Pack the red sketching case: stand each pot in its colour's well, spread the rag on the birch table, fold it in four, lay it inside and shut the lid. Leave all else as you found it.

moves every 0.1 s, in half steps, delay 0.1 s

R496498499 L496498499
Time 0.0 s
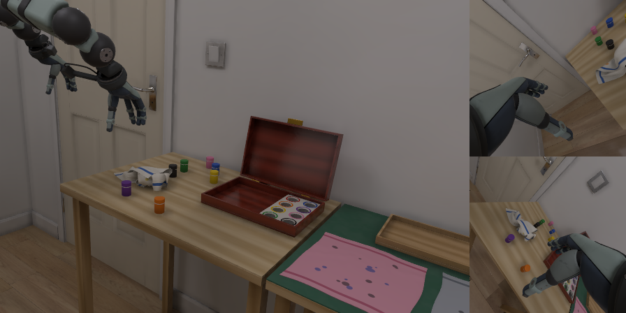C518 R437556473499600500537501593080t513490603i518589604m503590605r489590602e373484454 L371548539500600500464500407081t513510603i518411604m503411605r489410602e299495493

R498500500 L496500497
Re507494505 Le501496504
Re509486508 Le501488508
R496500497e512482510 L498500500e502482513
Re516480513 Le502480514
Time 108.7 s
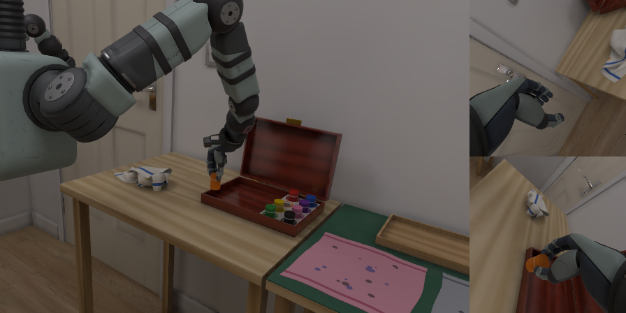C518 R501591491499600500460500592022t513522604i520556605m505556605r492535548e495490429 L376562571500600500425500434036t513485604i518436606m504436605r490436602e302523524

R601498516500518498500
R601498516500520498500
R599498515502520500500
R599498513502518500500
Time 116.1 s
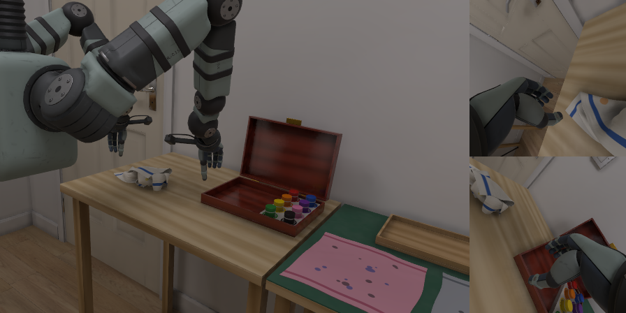C518 R487589493503598518519482596056t513507604i518576605m504576605r490575603e492485426 L412597549500600500546500411030t512482604i518439605m504439605r490438602e390496525

R411510519529494495500t500504500i500495500m500495500r500496500
R418508518527496497500t500501500i499500500m499500500r500497500
R432508519523498498500t500505500i500498500m500499500
R448510519519498497500t500501500m500498500
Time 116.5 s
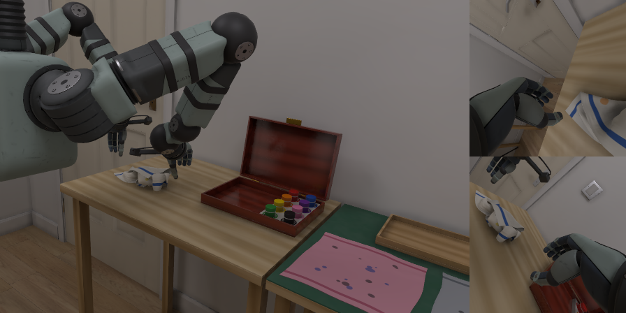C518 R465591498506591540515459590044t513512604i517568605m503568606r490567603e504512434 L412597549500600500546500411030t512482604i518439605m504439605r490438602e390496525

R454510520519496497500t500504500i500497500
R458510519519496495500t500499500i500499500
R455516525521498496500e472666521
R447522537527498497500e457666505
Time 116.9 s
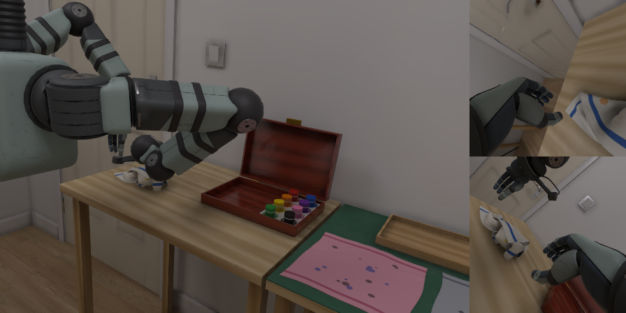C518 R457594502507586550513450585038t513515605i518566605m504566606r490566603e506539437 L412597549500600500546500411030t512482604i518439605m504439605r490438602e390496525

R441528545529498495500e446648495
R442534551531498495500e440618496
R445538557531496495500e438594495
R457534547525496496500e448568495
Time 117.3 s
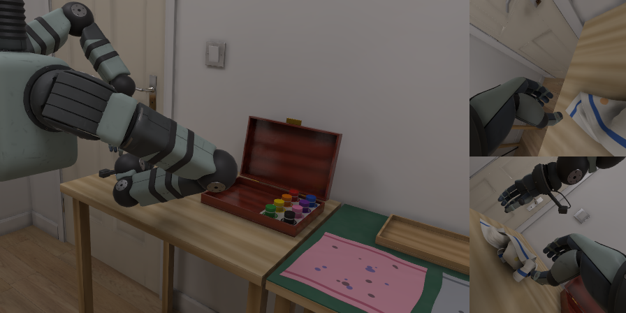C518 R446600512509574566510433574040t512513604i518566605m504566606r490566603e495571437 L412597549500600500546500411030t512482604i518439605m504439605r490438602e390496525

R472524532516498499500e464544496
R485512516508498499500e480522497
R493502503
hold
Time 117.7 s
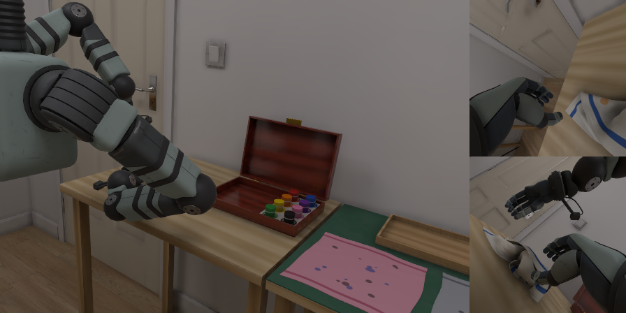C518 R439605520509565576507424564040t512513604i518566605m504566606r490566603e486582436 L412597549500600500546500411030t512482604i518439605m504439605r490438602e390496525

hold
hold
R502502511502500500500
R506504521
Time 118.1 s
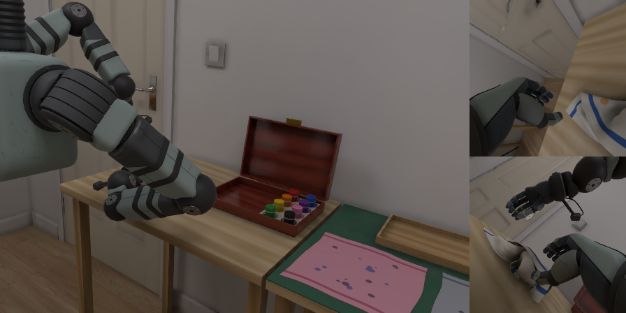C518 R439605521509564576507423564040t512513604i518566605m504566606r490566603e486582436 L412597549500600500546500411030t512482604i518439605m504439605r490438602e390496525

R508500524
R509498520
R507496517
R508494514
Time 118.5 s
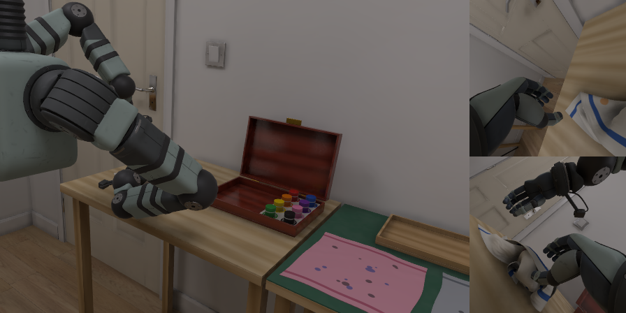C518 R441606526509564576507423564040t512513604i518566605m504566606r490566603e487580438 L412597549500600500546500411030t512482604i518439605m504439605r490438602e390496525

R505496507
hold
hold
hold
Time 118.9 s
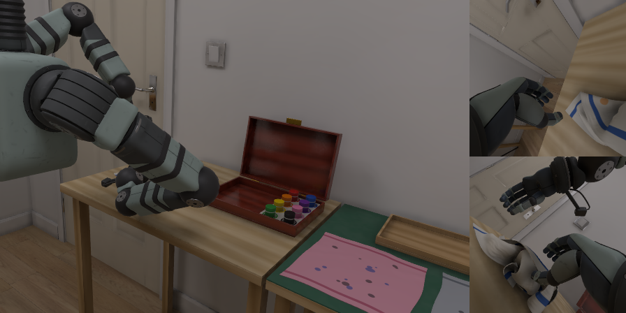C518 R442605528509564576507423564040t512513604i518566605m504566606r490566603e487579439 L412597549500600500546500411030t512482604i518439605m504439605r490438602e390496525

hold
R489498494502504500500
R481496493504508499500
R475494494506510499500e461534503
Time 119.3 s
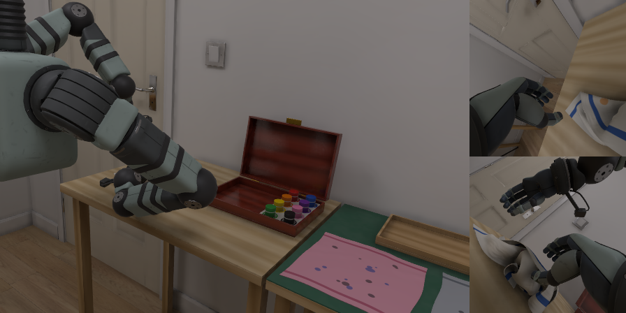C518 R441605527510563577509423563040t512513604i518566605m504566606r490566603e486580439 L412597549500600500546500411030t512482604i518439605m504439605r490438602e390496525

R472494495506512499500e453540500
R467494500506512499500e445542499
R466494508506510499500e443538500
R468494511506508499500e447530503
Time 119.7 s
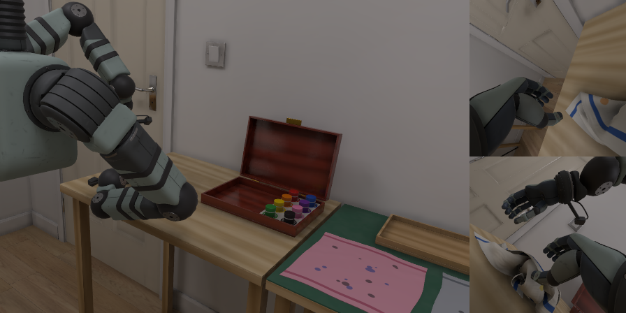C518 R435604527517560578513420558040t512513604i518566605m504566606r490566603e476588440 L412597549500600500546500411030t512482604i518439605m504439605r490438602e390496525

R472496509504506499500e455522502
R485498504502504498500
hold
R500498498
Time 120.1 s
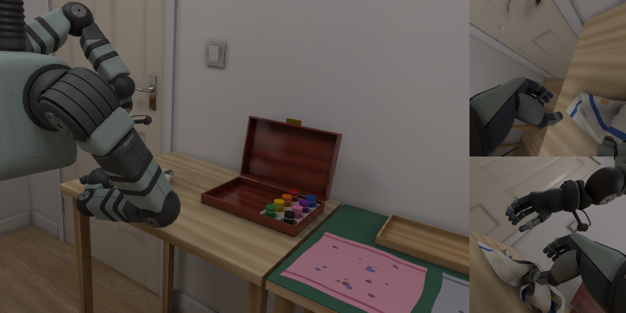C518 R430603529521558579514418556040t512513604i518566605m504566606r490566603e467593440 L412597549500600500546500411030t512482604i518439605m504439605r490438602e390496525

hold
hold
R499498508
R501498518e495502503
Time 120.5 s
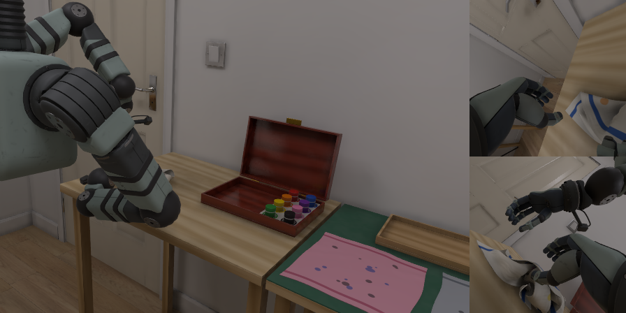C518 R430603530521557579514418556040t512513604i518566605m504566606r490566603e466593440 L412597549500600500546500411030t512482604i518439605m504439605r490438602e390496525

R504498521e494504499
R507498519e498502500
R507494516
R508490510
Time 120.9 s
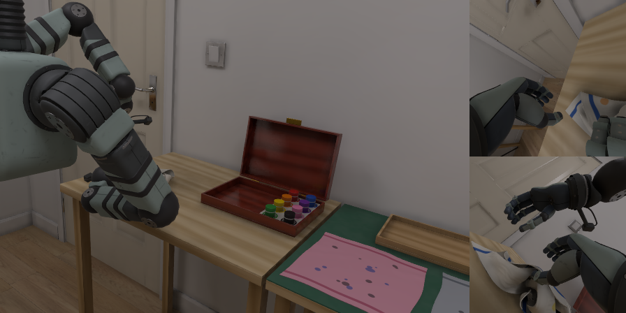C518 R432603534521557579514418556040t512513604i518566605m504566606r490566603e466593440 L412597549500600500546500411030t512482604i518439605m504439605r490438602e390496525

R509486506
R508484503
R510486502
R510488502
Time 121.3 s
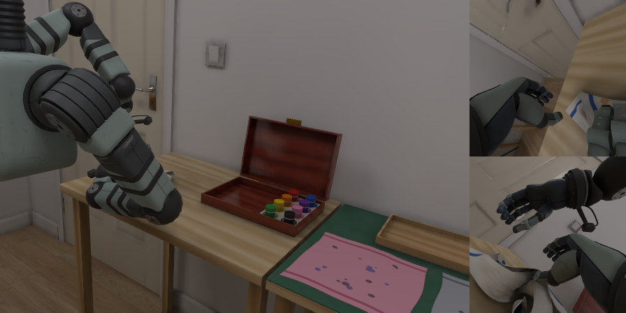C518 R434600536521558579514418556040t512513604i518566605m504566606r490566603e468592441 L412597549500600500546500411030t512482604i518439605m504439605r490438602e390496525

R506492501
hold
hold
hold
R508500491
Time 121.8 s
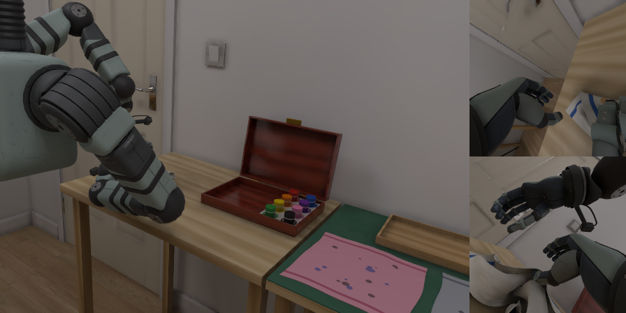C518 R435599536521557579514418556040t512513604i518566605m504566606r490566603e469591442 L412597549500600500546500411030t512482604i518439605m504439605r490438602e390496525

R515500486
R519498485
R519498485
R517498485
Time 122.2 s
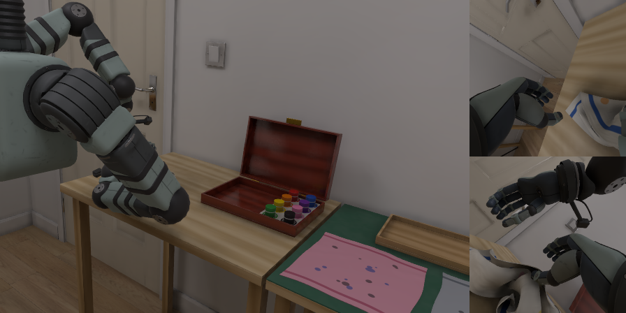C518 R438599534521558579514418556040t512513604i518566605m504566606r490566603e472591440 L412597549500600500546500411030t512482604i518439605m504439605r490438602e390496525

R517498485
R517500485
R515500486
R508498491502500500500
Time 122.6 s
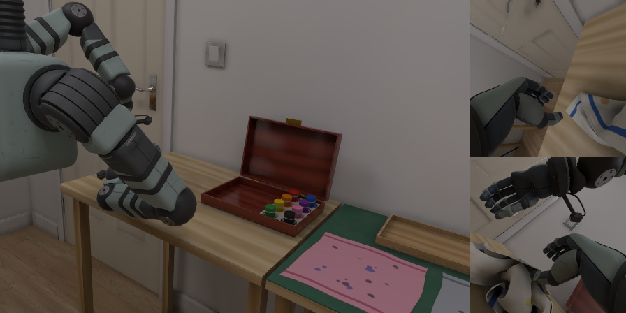C518 R442600531521558579514418556040t512513604i518566605m504566606r490566603e476590437 L412597549500600500546500411030t512482604i518439605m504439605r490438602e390496525

Re499504492
hold
hold
hold
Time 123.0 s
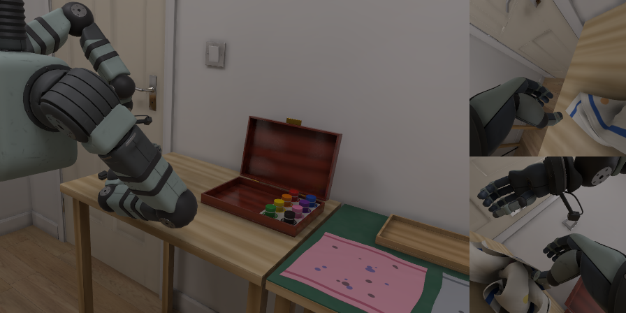C518 R443599530521557580514418555040t512513604i518566605m504566606r490566603e476590435 L412597549500600500546500411030t512482604i518439605m504439605r490438602e390496525

R500500498t500503500i500496500m500496500r500496500
R498502498t500505500i500495500m500494500r500494500
R498504498i500495500
Rt500504500i500495500m500494500r500494500
R498502498t500504500i500495500m500494500r500494500
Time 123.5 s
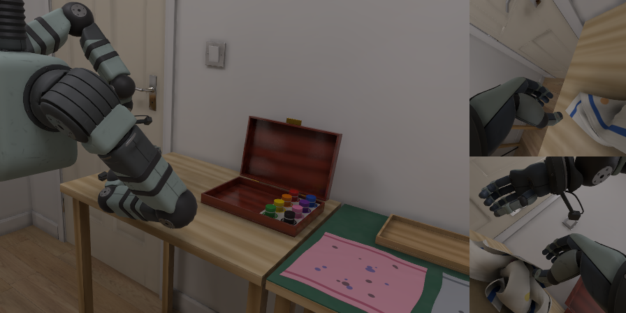C518 R443600530521557580514418555029t513518605i518560605m504560606r490560603e476590435 L412597549500600500546500411030t512482604i518439605m504439605r490438602e390496525

R499502496t500504500i500495500m500494500r500494500
R499502496t500504500i500495500m500494500r500494500
R498502498t500505500i500495500m500494500r500494500
R498502498t500505500i500494500m500494500r500494500
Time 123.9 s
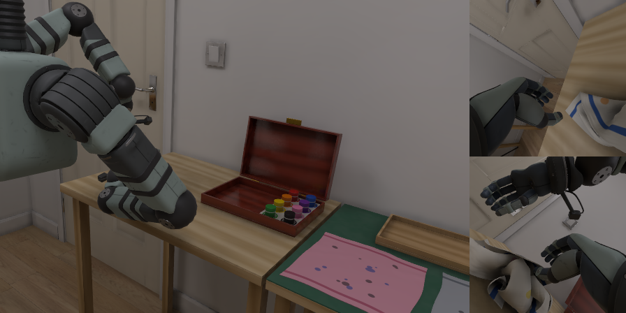C518 R443601530521557580514418555018t513522605i518554606m504552606r490552603e476591435 L412597549500600500546500411030t512482604i518439605m504439605r490438602e390496525

R498502498t500505500i500494500m500494500r500494499
R498502498t500505500i500494500m500494500r500494499
R498502498t500505500i500494500m500494500r500494500
Rt500505500i500494500m500494500
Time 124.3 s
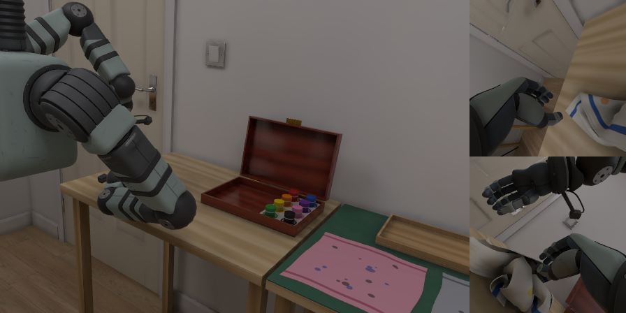C518 R443602530521557580514418555005t513528605i518547606m504545606r490545602e476591435 L412597549500600500546500411030t512482604i518439605m504439605r490438602e390496525

Rt500505500i500494499m500494499r500495500
Rt500505500i500493498m500495499r500495500
Rt500506499r500495500
Rt500508499
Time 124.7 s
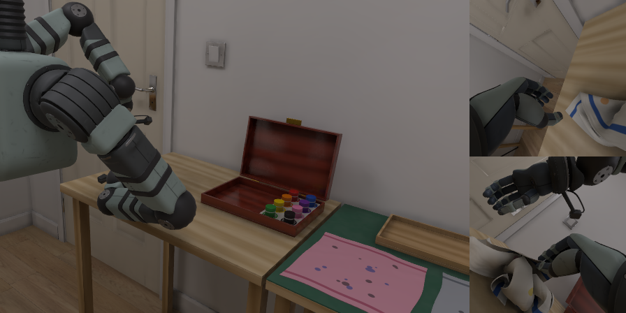C518 R443602530521557580514418555000t512530606i518542605m504540606r490539603e476591435 L412597549500600500546500411030t512482604i518439605m504439605r490438602e390496525

Rt501513496i499495498m500496498
Rt504529487i498485493m501491495
Rt507541474i497477487m502486492
Rt508543471i497475485m503485491
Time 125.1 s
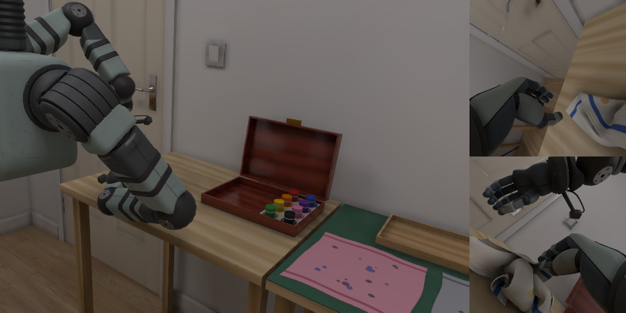C518 R443602530521557580514418555000t511533605i517541605m502540606r490538602e476591435 L412597549500600500546500411030t512482604i518439605m504439605r490438602e390496525

hold
Rm503486491
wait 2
R504500489500496500500 L502500498500494500500
R510500479500492500500 L505502497500488500500e519502487
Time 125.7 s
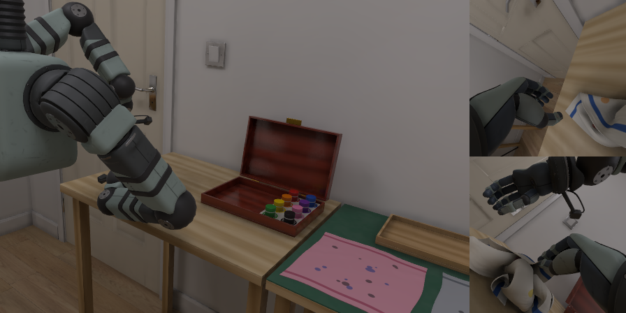C518 R443602529520557580514418555000t512535604i518540605m503540606r490538602e476591435 L412597549500600500546500411030t512482604i518439605m504439605r490438602e390496525

R512498478500490500500 L507506493500480500500e530504481
R511498482500492500500 L510516492500476500500e530518489
R504500489 L507546495500484500500e532542502
L504568499
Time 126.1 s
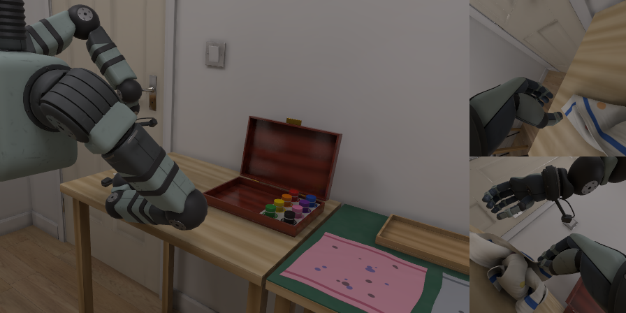C518 R445602525516557580511418556000t512535604i518540605m503540606r490538602e482588430 L414601548500600500559500419030t512482604i518439605m504439605r490438602e395498522

R498498500 L500564498
L498546498
L498528498
L498516498
